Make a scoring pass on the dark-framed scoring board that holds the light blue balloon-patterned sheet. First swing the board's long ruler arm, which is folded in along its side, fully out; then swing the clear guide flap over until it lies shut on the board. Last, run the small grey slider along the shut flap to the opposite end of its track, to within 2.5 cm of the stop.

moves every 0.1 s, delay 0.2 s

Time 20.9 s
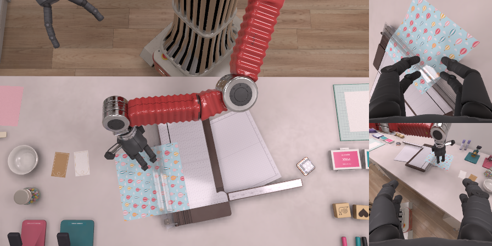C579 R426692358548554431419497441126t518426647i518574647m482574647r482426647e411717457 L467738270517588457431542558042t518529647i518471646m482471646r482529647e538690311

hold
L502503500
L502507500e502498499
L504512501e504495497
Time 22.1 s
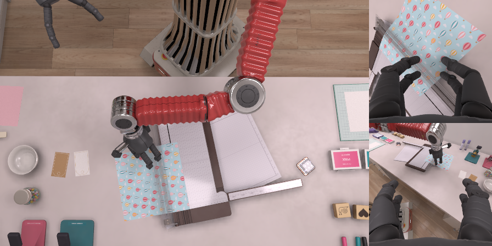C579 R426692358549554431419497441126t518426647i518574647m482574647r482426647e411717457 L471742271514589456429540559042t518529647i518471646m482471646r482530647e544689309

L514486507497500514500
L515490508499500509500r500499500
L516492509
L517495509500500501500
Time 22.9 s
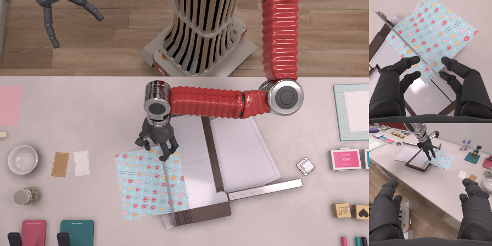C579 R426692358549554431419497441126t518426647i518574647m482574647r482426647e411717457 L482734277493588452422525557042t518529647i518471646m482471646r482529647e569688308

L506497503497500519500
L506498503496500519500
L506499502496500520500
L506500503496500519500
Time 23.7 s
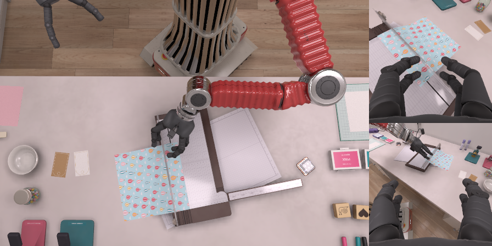C579 R426692358549554431419497441126t518426647i518574647m482574647r482426647e411717457 L487733279454569445418490556042t518529647i518471646m482471646r482529647e596686314

L510508507499501505500
L503506508499502504500e509512510
L499503505499502504500e508528516
L503503502500500503500e508537522
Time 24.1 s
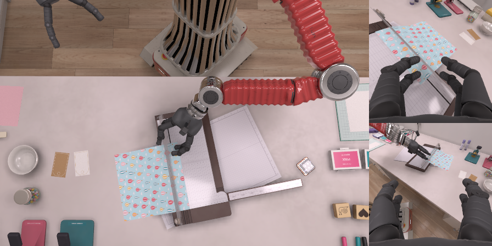C579 R426692358548554431419497441126t518426647i518574647m482574647r482426647e411717457 L490736281445561443420481557042t518529647i518471647m482471646r482529647e603684318

L506503499500499503500e508537524
L504501500499499503500i500502500e505536524
L503501500498500504500e503534524
L504502500498500504500e503534527
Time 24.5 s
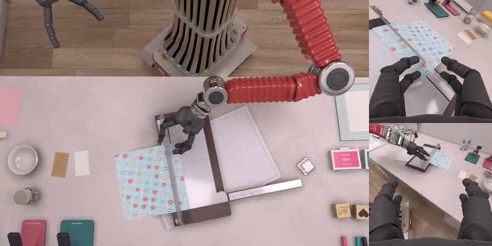C579 R426692358549554431419497441126t518426647i518574647m482574647r482426647e411717457 L491737282442558444421477557043t518529647i518470647m482471646r482531647e607697325

L506504501499499505500r500497499e502536532
L507505501499499505500i500502500e501535535
L508506501i500503500r500495499e502522526
L508505501
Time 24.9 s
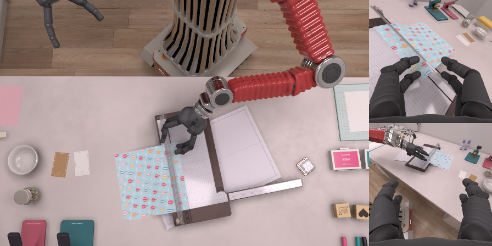C579 R426692358549554431419497441126t518426647i518574647m482574647r482426647e411717457 L492738282438554442423473557043t518529647i518470647m482471646r482532647e608711336

L507503502r500493499
L508501502i500506498
L508499503r500493498
L507497502i500500499r500500501
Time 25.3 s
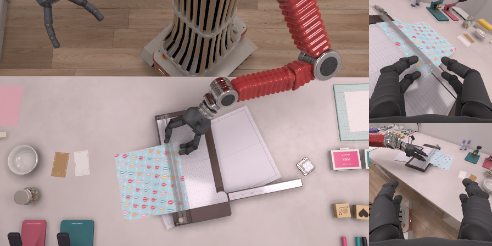C579 R426692358548554431419497441126t518426647i518574647m482574647r482426647e411717457 L496740282437552442423471557045t518529647i518468648m482471646r482532647e610716344

Li500498501r500502501
Li500498501r500503501
hold
hold
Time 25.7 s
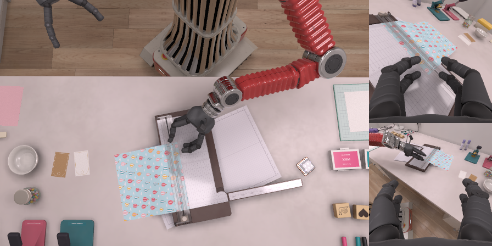C579 R426692358548554431419497441126t518426647i518574647m482574647r482426647e411717457 L498740283437552442423471557041t518529647i518472646m482471646r482527647e613714344

L501492500t500498500i500502500m500502500r500498500
L501485498t500497499i500505499m500504499r500495499
L501479485499502498500t500490498i500514497m500513497r500486497
L500477470499503496500t500499500i500501500m500501500r500499500
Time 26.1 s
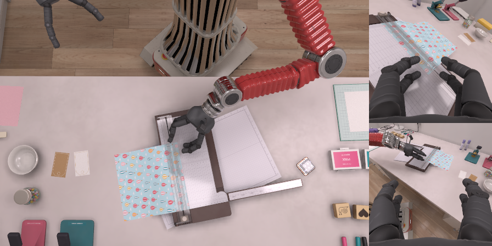C579 R426692358548554431419497441126t518426647i518574647m482574647r482426647e411717457 L498739283437552442423471557041t518529647i518471647m482471646r482528647e613714344

L500480455499505495500m500498501r500503501
L500486448499505494500
L501491445499505494500
L501494443499505494500
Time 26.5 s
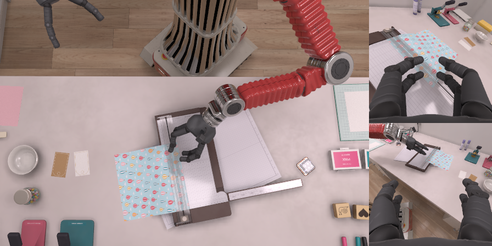C579 R426692358548554431419497441126t518426647i518574647m482574647r482426647e411717457 L498732272437554444424476561032t518525646i518477646m482476646r482523646e612703334

L502497443499506494500
L502500443499506494500
L501503443499506494500
L500506445499505494500
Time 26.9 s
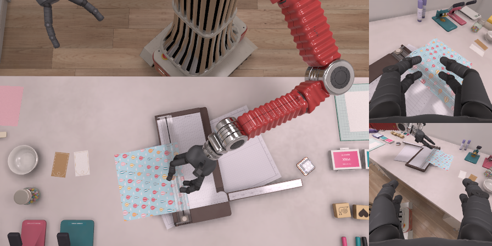C579 R426692358548554431419497441126t518426647i518574647m482574647r482426647e411717457 L498730249438559448427483566036t518526646i518474647m482474646r482526647e604695323

L500509451499505494500
L500511461499504495500
L500512474
L499510485
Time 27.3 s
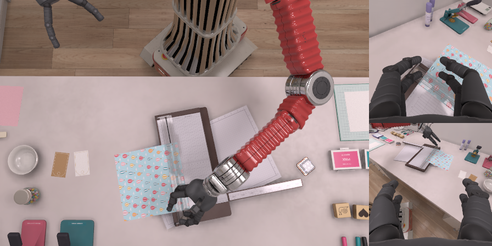C579 R426692358548554431419497441126t518426647i518574647m482574647r482426647e411717457 L498732226440563452432489572036t518526646i518474647m482474646r482526647e589696316

L500506494
hold
hold
hold
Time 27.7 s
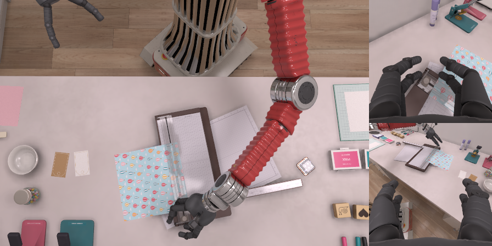C579 R426692358548554431419497441126t518426647i518574647m482574647r482426647e411717457 L498736218440565453433491574036t518526646i518474647m482474646r482526647e580697313

hold
L500503501
L500508502
L499509506
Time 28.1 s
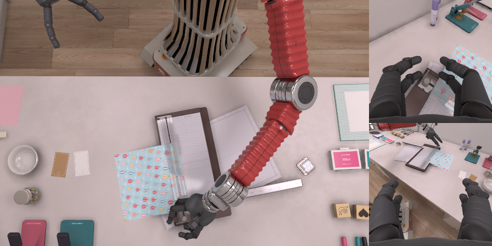C579 R426692358548554431419497441126t518426647i518574647m482574647r482426647e411717457 L498737218440565453433492573036t518526646i518474647m482474646r482526647e580697313

L498505512500501499500
L497501519
L496499526500501499500
L494499536501502499500
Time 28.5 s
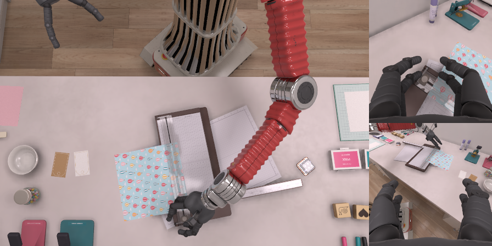C579 R426692358548554431419497441126t518426647i518574647m482574647r482426647e411717457 L498740220440565453433492574036t518526646i518474647m482474646r482526647e581698314

L493498542501503499500
L492498545502503499500e521501509
L491499547502503499500
L491499548502503498500
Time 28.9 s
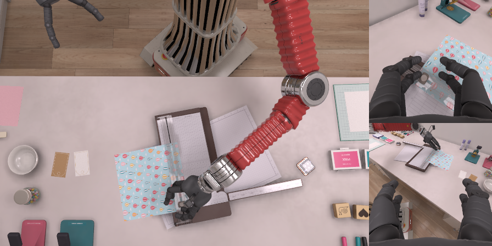C579 R426692358549554431419497441126t518426647i518574647m482574647r482426647e411717457 L495740234440566455435493575036t518526646i518474647m482473647r482526647e590698317

L492498547501503498500
L491498547501503499500m500501500
L491499547502503499500
L491499547502504498500
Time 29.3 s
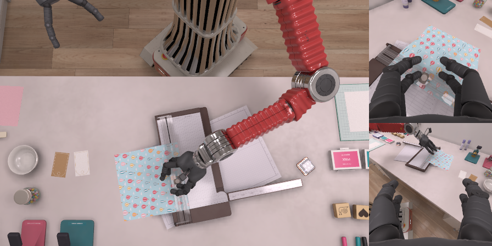C579 R426692358549554431419497441126t518426647i518574647m482574647r482426647e411717457 L492740253440568458437493577036t518526646i518474647m482473647r482526647e597698320

L492499547501504498500
L492499546501504499500
L492499547501504499500
L492499547501505498500
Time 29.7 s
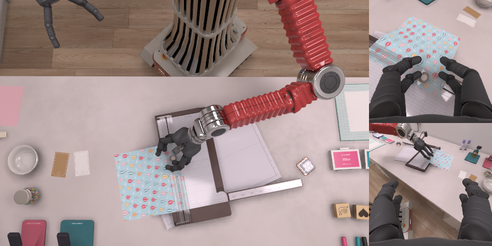C579 R426692358549554431419497441126t518426647i518574647m482574647r482426647e411717457 L488740272440570462441493580036t518526646i518474647m482473647r482526647e601698322

L492498545501505498500
L493499538501504499500
L495499530501503499500m500502500
L496499521
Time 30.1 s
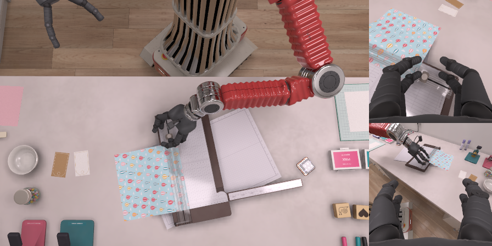C579 R426692358548554431419497441126t518426647i518574647m482574647r482426647e411717457 L485740291439572466446493584036t518526646i518474647m482473647r482526647e602700324

L498498512501501500500
L499499508501501500500
L500499505500501500500
L499498503
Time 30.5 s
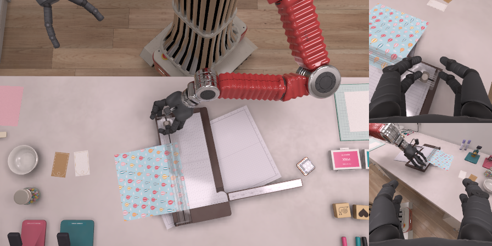C579 R426692358548554431419497441126t518426647i518574647m482574647r482426647e411717457 L483740300439573469448493585036t518526646i518474647m482474647r482526647e601702325

hold
Lm500500499
L501499501m500499500
L501498501t500502500i500498500m500498500r500502500
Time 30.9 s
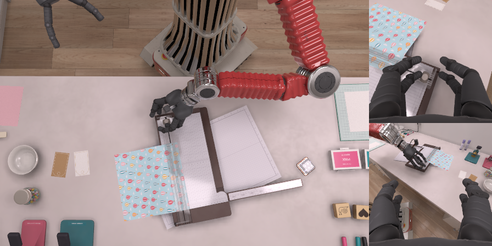C579 R426692358548554431419497441126t518426647i518574647m482574647r482426647e411717457 L483740302439573469449493585036t518526646i518474647m482474647r482526647e600703325

L501494501t500505500i500495500m500495500r500505500
L501487500t500508500i500491500m500492500r500508500
L502476501t500510500i500489500m500489500r500511500
L504465502t500511500i500488500m500488500r500512500
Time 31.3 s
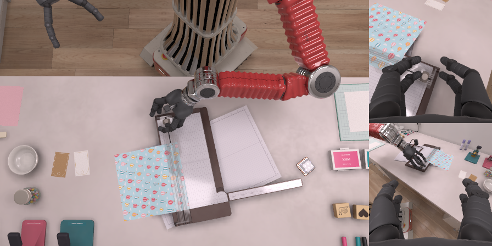C579 R426692358548554431419497441126t518426647i518574647m482574647r482426647e411717457 L483740302439573469449493586040t518528647i518472647m482472647r482528647e601702325

L508457504t500512500i500488500m500488500r500512500
L511454506t500510500i500490500m500489500r500511500
L513456507i500493500
L514462507
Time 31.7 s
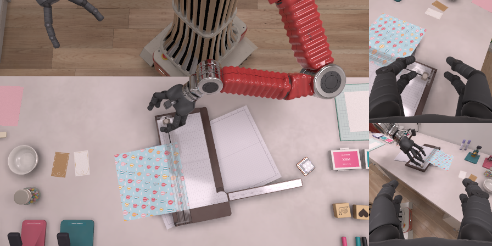C579 R426692358548554431419497441126t518426647i518574647m482574647r482426647e411717457 L484727303439573469448493585066t518541647i518459647m482460647r482541647e602696322

L511474505
L508483504
L504491503
hold
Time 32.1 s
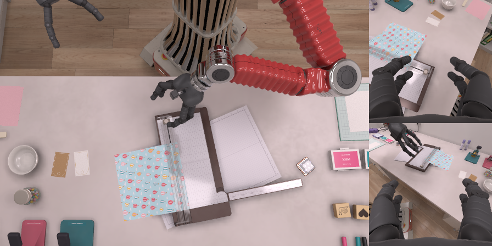C579 R426692358548554431419497441126t518426647i518574647m482574647r482426647e411717457 L489712305439573469449493585078t518547647i518453647m482453647r482548647e606686320

hold
hold
L500499500
hold
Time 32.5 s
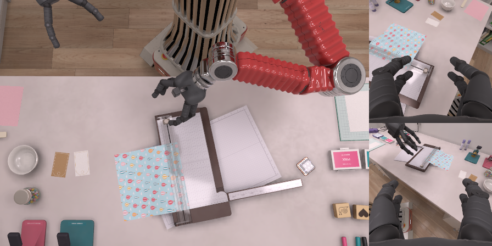C579 R426692358548554431419497441126t518426647i518574647m482574647r482426647e411717457 L490710306439573469449493585079t518547647i518453647m482453647r482548647e606685320

hold
hold
hold
hold
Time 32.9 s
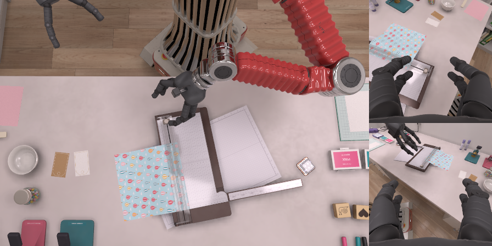C579 R426692358548554431419497441126t518426647i518574647m482574647r482426647e411717457 L490710306439573469449493585079t518547647i518453647m482453647r482548647e606685320

hold
hold
hold
hold
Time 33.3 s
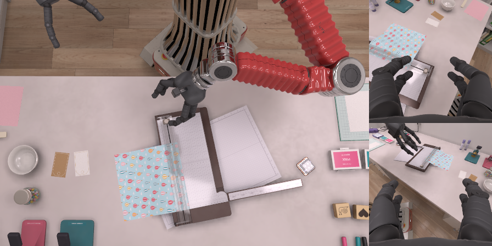C579 R426692358548554431419497441126t518426647i518574647m482574647r482426647e411717457 L490710306439573469449493585079t518547647i518453647m482453647r482548647e606685320

hold
hold
hold
hold
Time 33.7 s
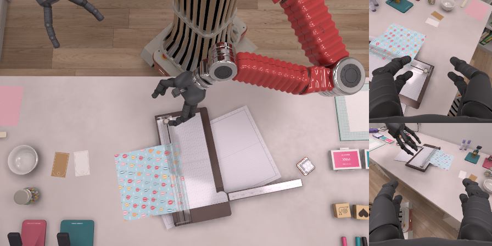C579 R426692358548554431419497441126t518426647i518574647m482574647r482426647e411717457 L490710306439573469449493585079t518547647i518453647m482453647r482548647e606685320

done
